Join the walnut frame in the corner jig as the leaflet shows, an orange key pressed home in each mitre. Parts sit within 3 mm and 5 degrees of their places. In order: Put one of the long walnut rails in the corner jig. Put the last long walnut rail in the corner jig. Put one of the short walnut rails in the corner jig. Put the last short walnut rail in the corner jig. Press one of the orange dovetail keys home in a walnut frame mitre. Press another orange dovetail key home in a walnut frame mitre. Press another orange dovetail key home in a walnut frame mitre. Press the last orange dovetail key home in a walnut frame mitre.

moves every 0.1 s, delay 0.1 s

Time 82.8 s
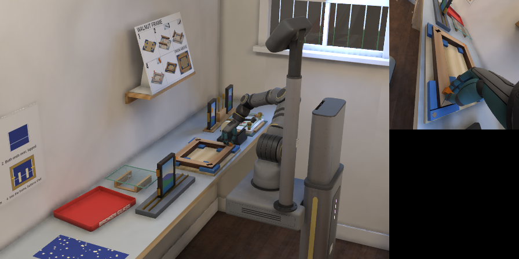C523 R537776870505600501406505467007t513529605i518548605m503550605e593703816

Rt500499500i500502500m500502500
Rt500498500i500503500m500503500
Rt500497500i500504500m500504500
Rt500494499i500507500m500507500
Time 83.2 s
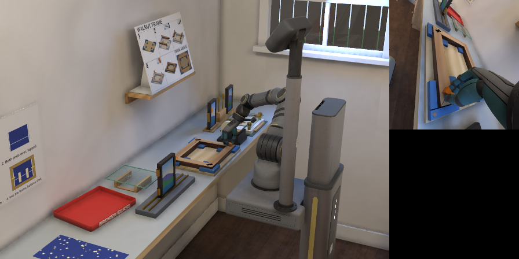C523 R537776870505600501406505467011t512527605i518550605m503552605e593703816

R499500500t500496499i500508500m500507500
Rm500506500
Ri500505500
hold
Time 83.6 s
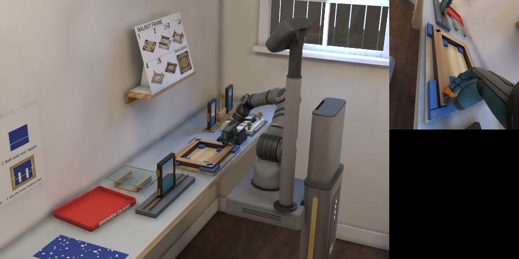C523 R537776870505600501406505467021t512523604i518557605m503559605e593703816

Ri499502501m500501501
R500498500m500500501
R501494500i499500501
R503492501i500499500m500499500
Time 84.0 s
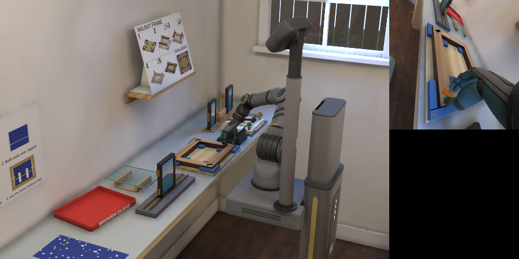C523 R537776870505600501406505467023t512523604i517558606m503559606e593702816

R507491502501500500500i500497500m500497500
R510494502m500496500
R510500502
R508504502
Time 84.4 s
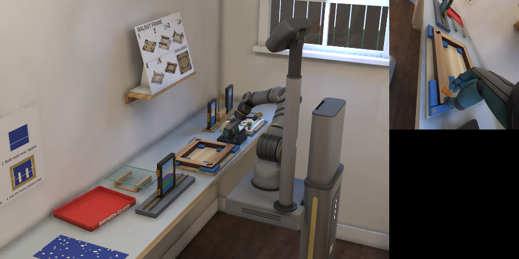C523 R540773871505600501406505467020t512523604i517556606m503556606e594702815

R505507501
R502508501
R500508500
R500508500
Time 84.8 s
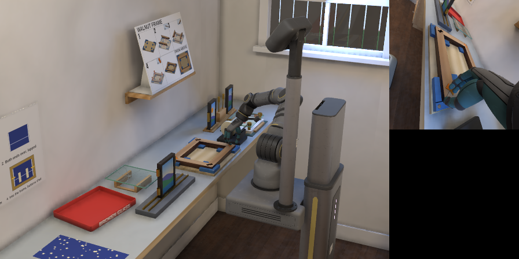C523 R541776871505600501406505467019t512523604i517555606m503555605e595703815

R500508500i501500500
R501510500
R501511501m500501500
R501512501
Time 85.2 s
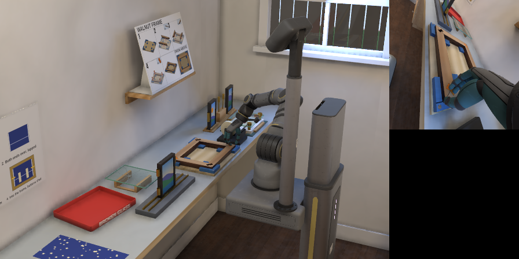C523 R541776871504600502406504467018t512523604i518554605m504554605e595703816

R502513501i501502500
R502513501i500503501m500503501
hold
Ri500504502m500504502
hold
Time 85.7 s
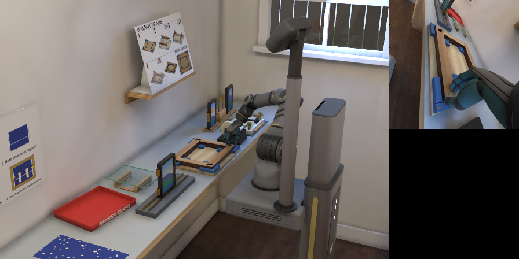C523 R540776871503600501406504467017t512523604i518553604m504553604e595704816

Rm500505502
Ri500505503m500505503
hold
R501504501500500499500i500506503m500506503
R499490501e497492496
R493471502500500500500e494487494
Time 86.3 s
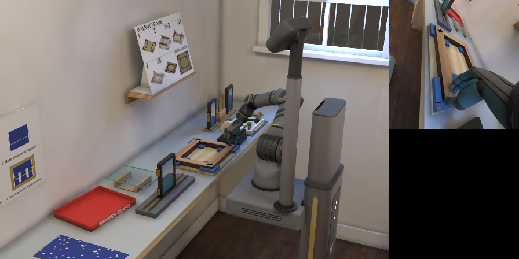C523 R541776871503600501406504467019t512523604i518555606m504556606e596704816

R485452503500500501500i501505501e489483494
R477438505500500502500t500497500i500502499m500502499e484483496
R471435507499500503500i500500498m500500498e479487500
R470440507
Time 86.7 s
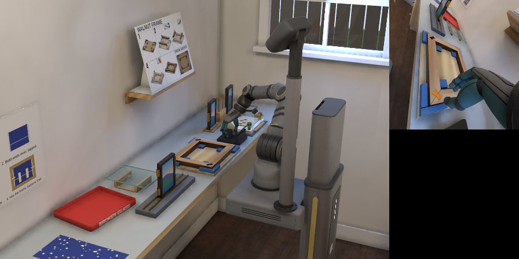C523 R535760872502600501406502467025t512522604i518559606m504560606e591699814

R472450507
R479465504499500501500
R487480503
hold
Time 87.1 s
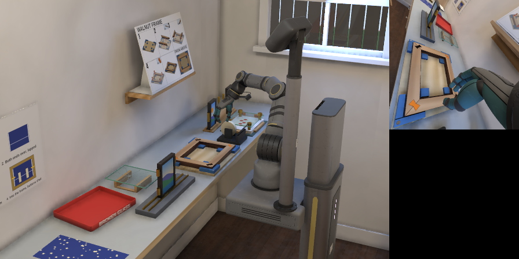C523 R528747874500600500406500467025t512521604i518559605m504559605e586698815

hold
hold
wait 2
B500496500
B501489500
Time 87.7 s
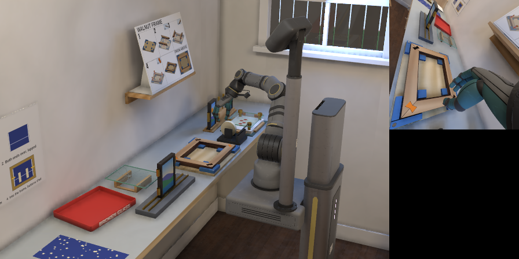C523 R527746874500600500406500467025t512520604i518559605m504559605e585698816

B502480500
B503472500
B503464500
B503456500
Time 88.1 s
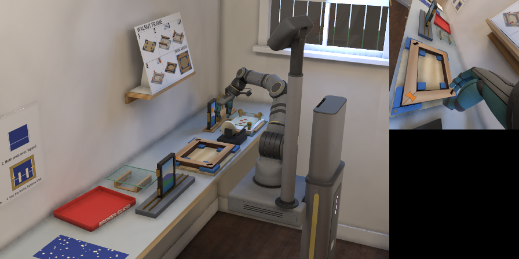C523 R531746884500600500406500467025t512520604i518559605m504559605e589698826

B504449499
B505443499
B506438500
B506434500
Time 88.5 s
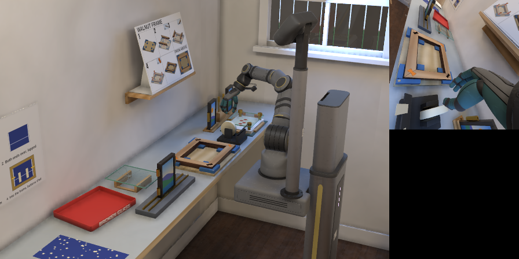C523 R540746906500600500405500467025t512520604i518559605m504559605e598698847

B506430500
B506427499
B506426499
B506425500
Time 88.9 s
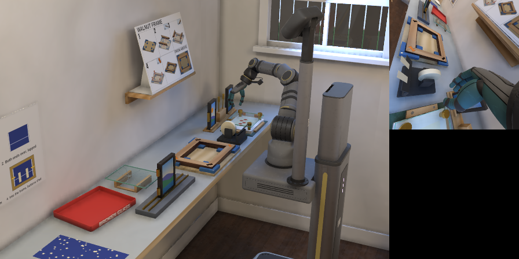C523 R551746934500600500405500468025t512520604i518559605m504559605e609698875

B506426500
B506427500
B506430499
B506433499
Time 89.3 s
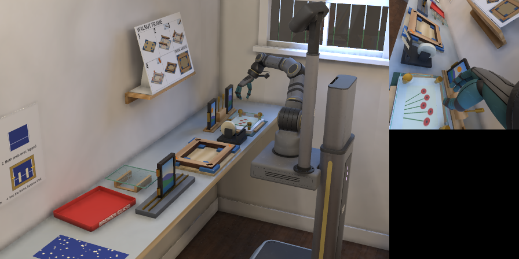C523 R563746962500600500405500468025t512520604i518559605m504559605e620698903

B506437500
B505442500
B504448500
B504455500
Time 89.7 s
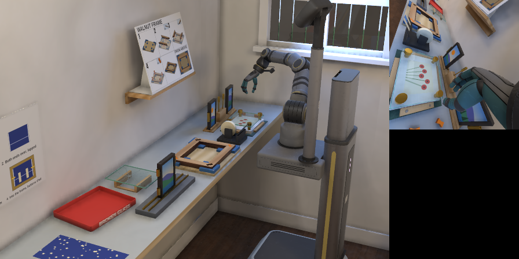C523 R572746985500600500405500468025t512520604i518559605m504559605e630698926

B503463500
B502471499
B502479500
B501487500
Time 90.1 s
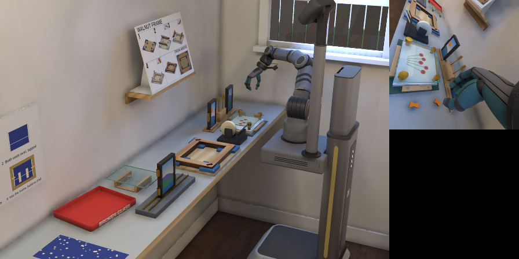C523 R577746997500600500405500468025t512520604i518559605m504559605e634698938

hold
hold
hold
hold
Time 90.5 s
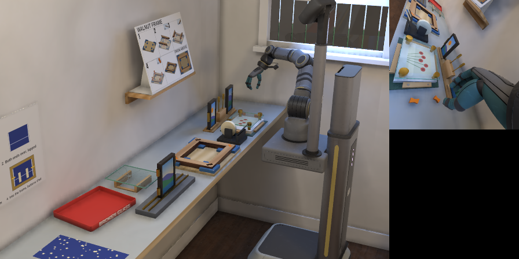C523 R578746998500600500405500468025t512520604i518559605m504559605e635698939

hold
R495509502
R489519503
R480537506
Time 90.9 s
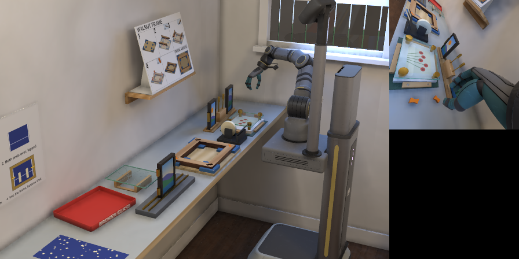C523 R576748998500600500405500468025t512520604i518559605m504559605e635699940

R473549509
R470555510
R471552509501499500500
R477542507
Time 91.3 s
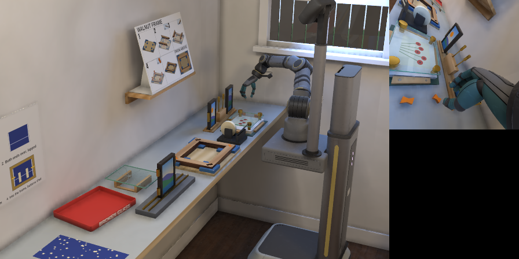C523 R568764999500600499405500468025t512520604i518559605m504559605e631707945

R483531505
R489521503
R494514502
hold
